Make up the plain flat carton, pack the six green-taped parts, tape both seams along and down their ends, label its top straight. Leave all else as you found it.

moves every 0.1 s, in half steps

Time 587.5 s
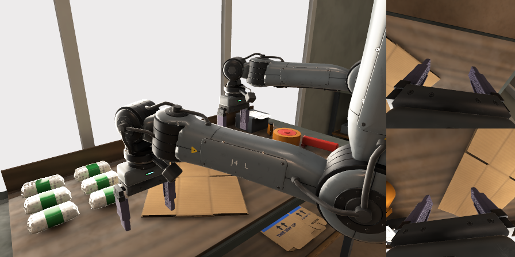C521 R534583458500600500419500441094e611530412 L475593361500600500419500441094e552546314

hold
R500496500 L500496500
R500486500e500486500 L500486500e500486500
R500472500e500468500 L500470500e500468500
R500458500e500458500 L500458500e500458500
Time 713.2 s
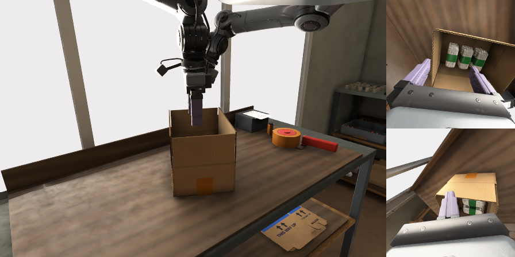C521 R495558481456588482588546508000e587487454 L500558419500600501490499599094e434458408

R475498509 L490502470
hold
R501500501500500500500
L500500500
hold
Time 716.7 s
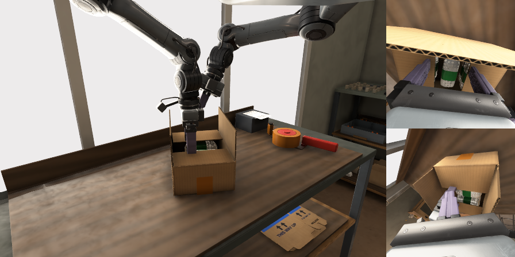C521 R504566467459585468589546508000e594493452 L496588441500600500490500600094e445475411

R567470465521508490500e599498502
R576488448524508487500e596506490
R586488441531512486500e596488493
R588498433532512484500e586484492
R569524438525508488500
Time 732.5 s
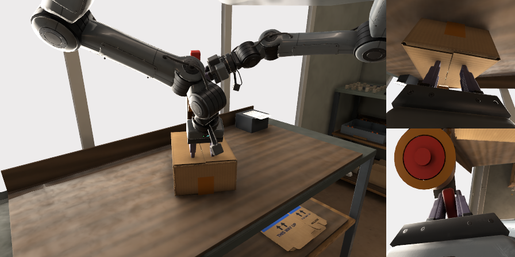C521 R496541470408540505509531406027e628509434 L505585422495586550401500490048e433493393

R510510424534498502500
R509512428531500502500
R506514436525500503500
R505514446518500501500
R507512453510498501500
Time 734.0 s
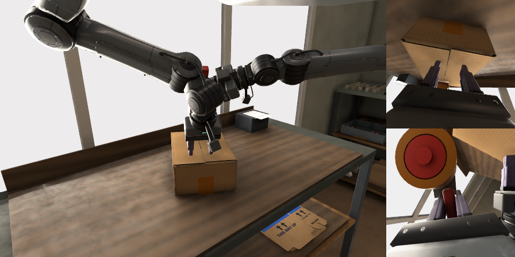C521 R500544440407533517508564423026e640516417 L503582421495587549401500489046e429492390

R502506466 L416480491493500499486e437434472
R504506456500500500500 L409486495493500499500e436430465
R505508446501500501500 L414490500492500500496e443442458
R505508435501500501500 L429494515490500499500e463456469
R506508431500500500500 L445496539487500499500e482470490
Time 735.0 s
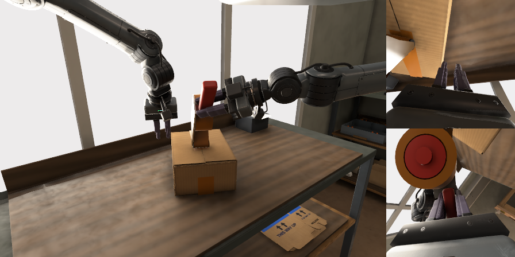C521 R503547408407529521507572431026e644522396 L474578443497595531401500489020e420472391

R508508426500500500500 L514504575487500499500
R506510428500498500500 L537506559489500500500
R506510433500498500500 L558510540490500499500
R506508445500500500500 L578512526493500499500e568516550
R505508455 L588514516494500500500e574516547
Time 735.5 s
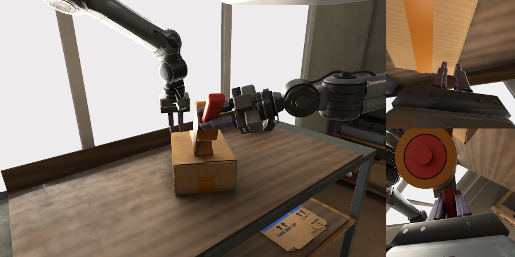C521 R505548390407527523506575435026e645523384 L486580458498598521401500489020e436475405

R502506469496500499500 L586516512494500500500e574522539
R501506479496500499500 L575518512496500499500e567522529
R501506482 L544528507497500500500e545520516
R503506480496500499500 L516534501
R503506475497500500500 L503524497
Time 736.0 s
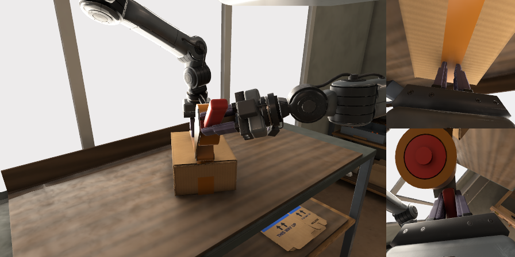C521 R505549384407527523506577436026e645524379 L502587460498599517401500489020e451480412

R502508469497500500500 L500510500
R504508465501500501500
R505510463504500501500
R504514465506498500500
R503514472510500501500
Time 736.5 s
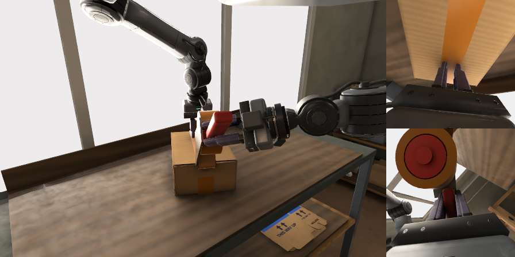C521 R506552375406526524506579439026e644524374 L502587460498599517401500489020e451480412

R503518486
R501518496504500501500e494502506
R500512511510500501500
R497504517516500501500
R499504513513500501500
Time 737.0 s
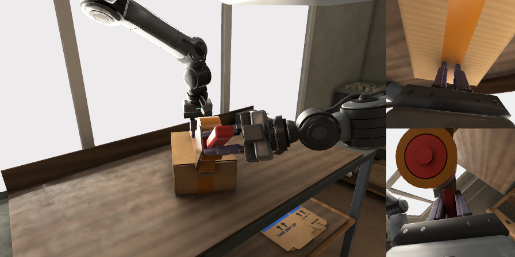C521 R506556374406524525506583444026e643524374 L502587460498599517401500489020e451480412

R500506511
R500516511
R500524511
R500528511
R500528511
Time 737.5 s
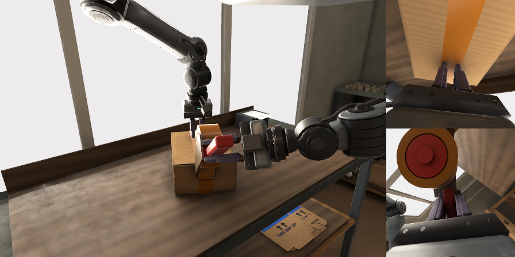C521 R506562374406523525506583444026e642525374 L502587460498599517401500489020e451480412

R499516516506502500500
R499502521500502500500
R498486534490502499500
R498472545480502497500
R496466552473502499500
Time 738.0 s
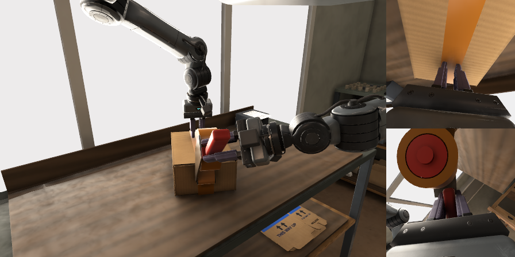C521 R505562379407529522507574433026e643524378 L502587460498599517401500489020e451480412

R495466551472502497500
R498474531476500499500
R500482511483500500500
R503490500490502499500
R501494499
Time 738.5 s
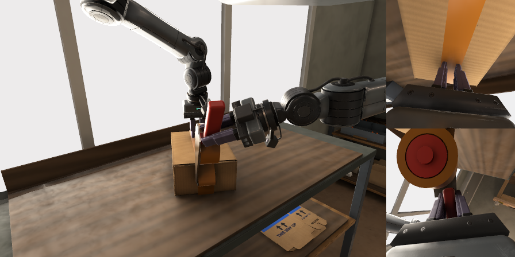C521 R505556386408535515508557418026e645523384 L502587460498599517401500489020e451480412

R500498500501500501500
hold
R501498499
hold
hold
R503490483 L501500499
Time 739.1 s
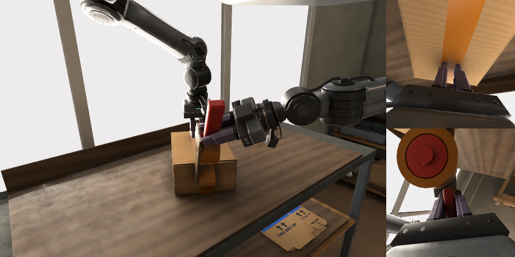C521 R505556385407535515508557418026e645523384 L502587460498599517401500489020e451480412

R514484469 L500490497
R549482473507494496500 L497474497501502499500
R589486489513490493500 L490462502
R616490504515486490500 L476466502501508499500
R625494510517484488500 L458478495501514499500
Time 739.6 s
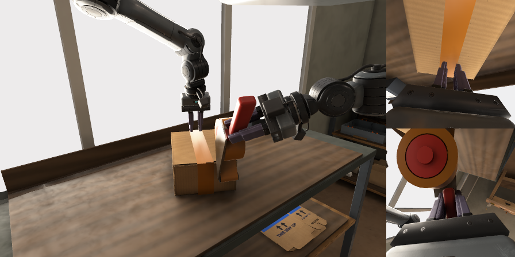C521 R523552381409539511517561423026e660511386 L499580460499598518400501492020e446477411

R616498524521482487500 L438488495501520499500e445474477
R608504541524480484500 L428494494503524497500e440474470
R594514564528476483500 L422494494503524497500e440478464
R582522583532472478500 L426496492503524497500e443480461
R573526597535470476500 L433496494504526499500e452482464
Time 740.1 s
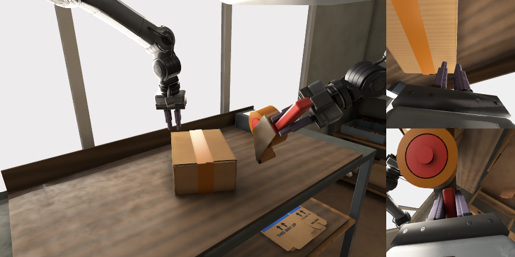C521 R551555394415552502542572445026e676482403 L480578458505598520401503513020e430470402

R570528602535470476500 L443494495504528499500e460480469
R570530605537470477500 L459492499503530497500
R570528605537470477500 L472490503503532497500
R570530605536470474500 L486488506504534496500
R569532604536470474500 L496488507504536496500
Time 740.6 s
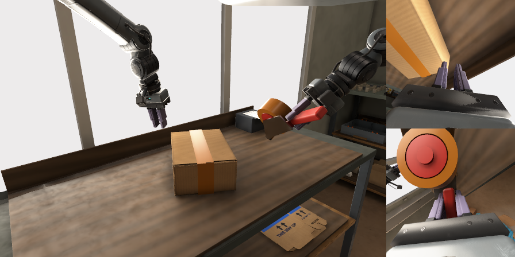C521 R571563422430571499570570486026e678467411 L470575458514597520409504542020e422465395

R568536602537470477500 L507486507506538497500
R568540600535472478500 L517484508506540497500
R566544598534472477500 L526484511504542496500
R565546597534472477500 L534484514504542496500e519482524
R563548598535472478500 L541482515504542496500
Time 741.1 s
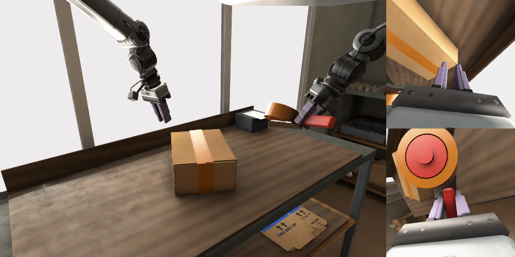C521 R589575450447584505582550527026e676469414 L475571460525595517433504574020e424462398

R565550597535472478500 L547480515506544497500
R563550595534472477500 L548482514506544497500
R562550597534472477500 L547482515504544496500
R562548597535472478500 L547482515504544496500
R562546594535472478500e478528520 L547482515504542496500
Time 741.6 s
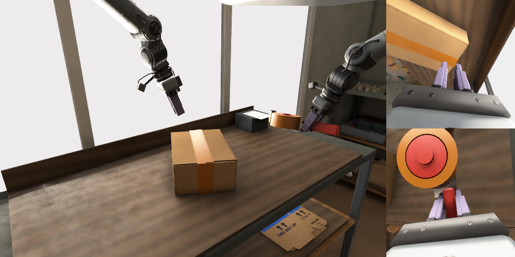C521 R607590476463591520577518561026e670479418 L488566465534594509470502595020e432458406

R550536577528478483500 L537484511504534496500
R535522556520484488500 L526488508503526497500
R517512525511492494500 L513496504501514499500
R506502508
L501500499
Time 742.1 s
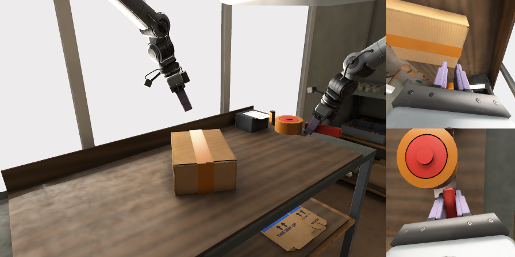C521 R615596489470591529569500572026e667483421 L495563466537593504489500599020e437457409

hold
hold
R500496500501500504500
R500504500
R500516500
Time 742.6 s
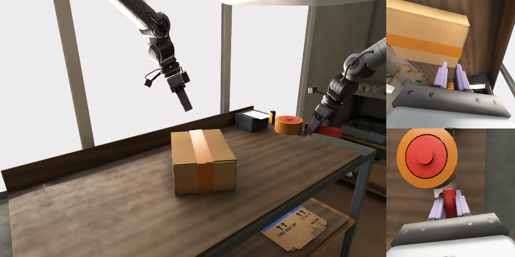C521 R615598489469591529570500572026e667484421 L495563466537593504489500599020e436457409

R499532499
R499546499501500504500
R500550500
R500542500
R501528501503500503500
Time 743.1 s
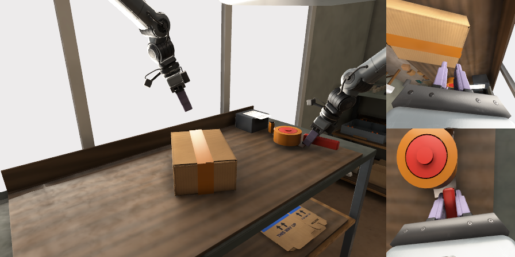C521 R615610489468590529570501572026e662492422 L495563466537593504489500599020e437457409

R501516501
R501508501500500500526
hold
hold
hold
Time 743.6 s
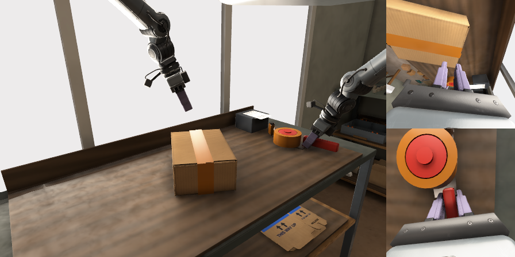C521 R615611489468590530569501572038e660493422 L495563466537593504489500599020e437457409

hold
hold
hold
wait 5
R500478500
R500454500
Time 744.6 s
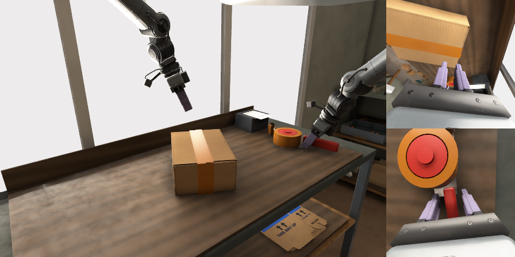C521 R615610489468590530570501572052e661492422 L495563466537593504489500599020e436457409

R500430503499502501500
R494418506497506506497
R485428516490516516500
R476450524485526524500
R468470536481536534497
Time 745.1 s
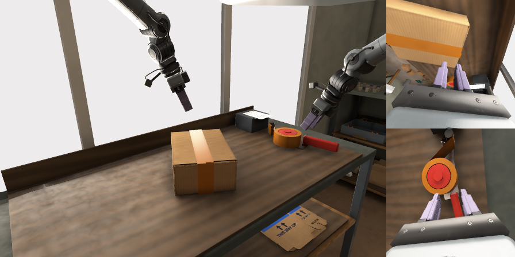C521 R612591492462588528577513563049e667483421 L495563466538593504489500599020e436457409

R464482543478544540495
R461488546475546543500
R460490547474548544497
R461492549475550546500
R462492550475550546497
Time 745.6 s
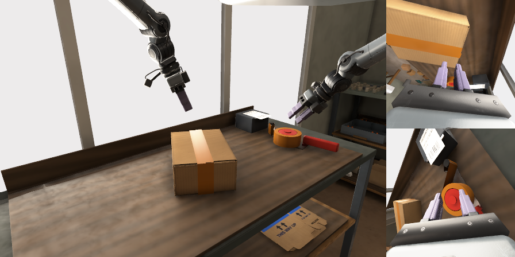C521 R601588505441574531580557517041e660492424 L495563466537593504489500599020e437457409

R462492550474550544500
R461492551474550544497
R462492553475550543500
R465492550475550543500
R474494541479540536500
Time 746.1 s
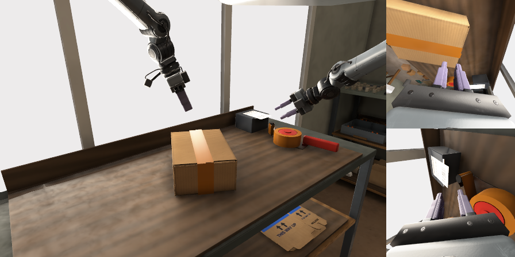C521 R591585519431556546546583467035e650504424 L495563466537593504489500599020e437457409

R483496528488528524500
R492496517493516513500
hold
R500500500
hold
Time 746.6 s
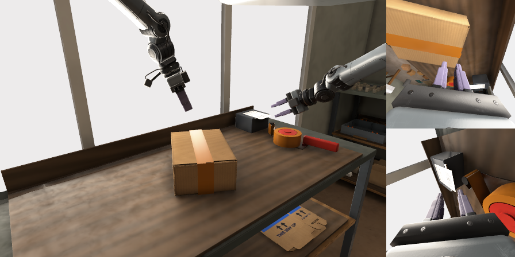C521 R588585523431551551530585456035e646507423 L495563466537593504489500599020e437457409

hold
hold
hold
R497500500
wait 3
R494506509
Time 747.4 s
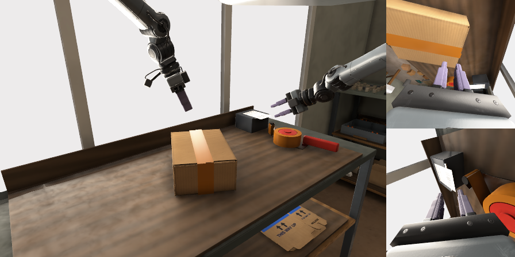C521 R588585523431551551531585456035e646507423 L495563466537593504489500599020e437457409

R489514520
R479520530500498500500
R476526533
R478524531
R481520529
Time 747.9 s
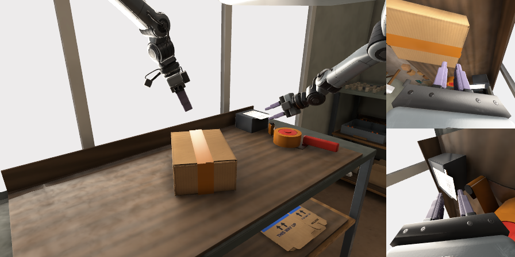C521 R583590530431551551531585457035e633508433 L495563466537593504489500599020e436457409

R485516521 L500500500
R489510514
R496506507
hold
hold
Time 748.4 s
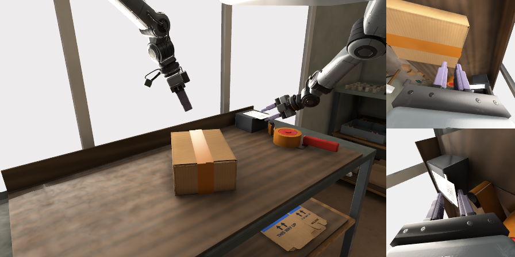C521 R581593534431551551531585457035e624507439 L495563466537593504489500599020e437457409

R501500499500500500465
hold
R500500500
hold
hold
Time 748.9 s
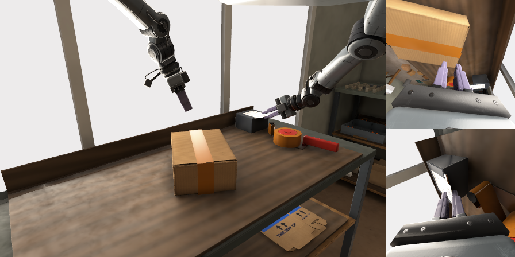C521 R581593534431551551531585457005e624507438 L495563466537593504489500599020e437457409

hold
hold
R504514496497502497500
hold
hold
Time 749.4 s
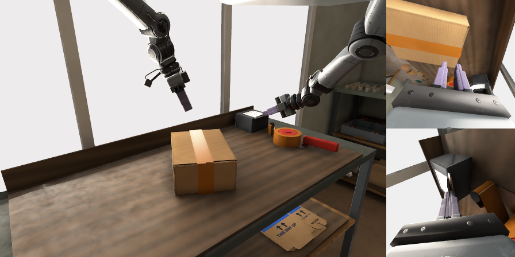C521 R580591534430549551530586459000e625507438 L495563467537593504489500599020e437457409

hold
hold
R507502490
R511488483
R515468476
R511452474
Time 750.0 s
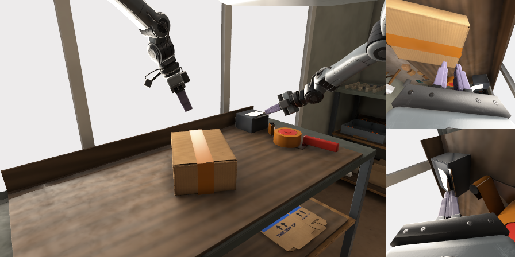C521 R583587530431551551531585457000e634508433 L495563466538593504489500599020e436457409

R493448465500504500500
R468452452500508500500
R446456441500510500500
R431458436501512501500
R426462433500514503500
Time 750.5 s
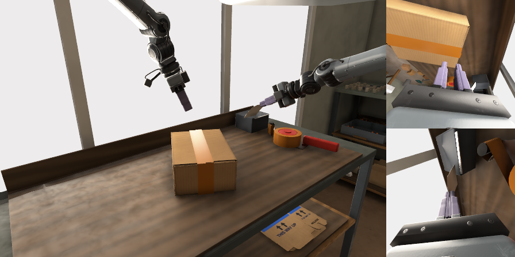C521 R571574516436552557527585454000e650509416 L495563466538593504489500599020e436457409

R426466430499514501500
R427472429500514500500
R428478424501514501500
R430486420501514501500
R431492419500514500500
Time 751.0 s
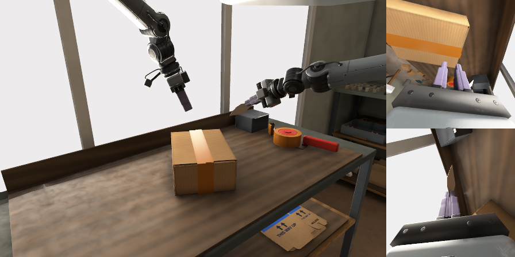C521 R551568495445552566520585451000e649516403 L495563466537593504489500599020e437457409

R430498417500514500500
R430504415500516500500
R431506413500516500500
R433506412501516501500
R434506413501516501500
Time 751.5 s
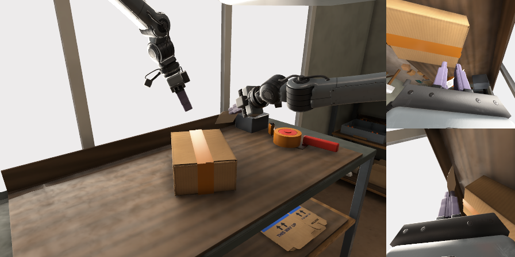C521 R532569471455551573512585448000e635528388 L495563466537593504489500599020e437457409

R434506413500516500500
R433506414501516499500
R435506417501514499500
R450504431500512500500
R466502452500510500500
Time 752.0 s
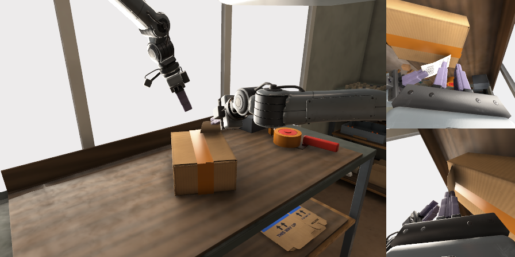C521 R516570449464551578506585447000e613535372 L494563466537593504489500599020e437457409

R483502478
hold
R501500501
hold
R500502500 L501502499
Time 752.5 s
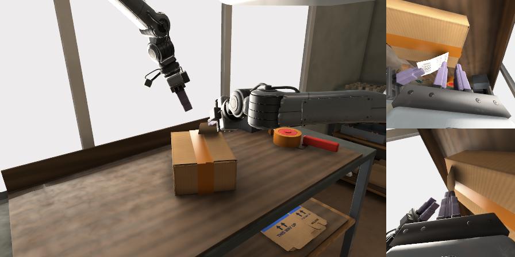C521 R514570447466551579505585447000e609535369 L495563466537593504489500599020e437457409

R500512500 L513506498
R501524501 L525510497
R503538503 L540516497e523508514
R501546501 L548520497
R500542500 L555520495
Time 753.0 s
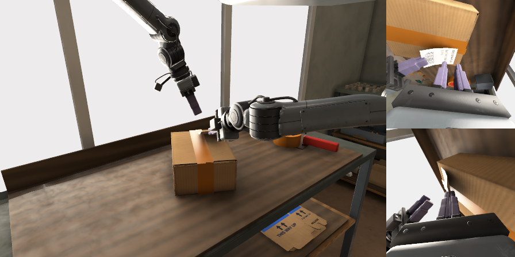C521 R515579448466551579505585447000e609535370 L504567465538593504489500599020e441459412

R500534500 L552520492
R500524500 L541518495
R501514501 L530514498
R500506500 L516520498
L506530500
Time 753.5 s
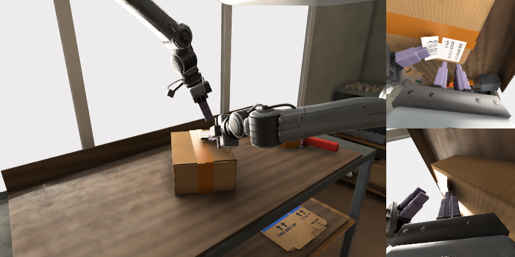C521 R515584448466551579506585447000e609535370 L513573464537593504489500599020e447464414

L499544501
L500554500
L501550499
L499538499e516520501
L499526499
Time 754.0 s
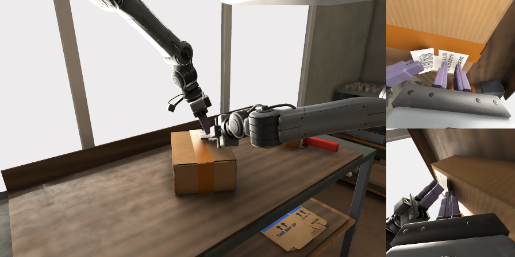C521 R515584448466551579506585447000e609535370 L513585465538593504489500599020e452472415

L500514500
L500508500
hold
hold
R499502499499500501516
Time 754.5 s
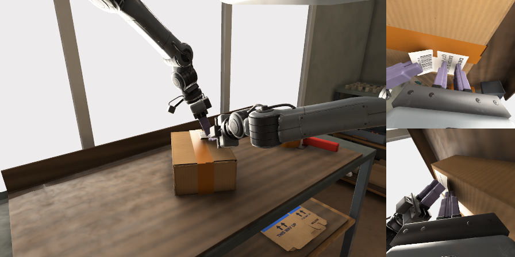C521 R515584448466551579506585448000e609535370 L513586465538593504489500599020e452473415

hold
hold
hold
hold
hold
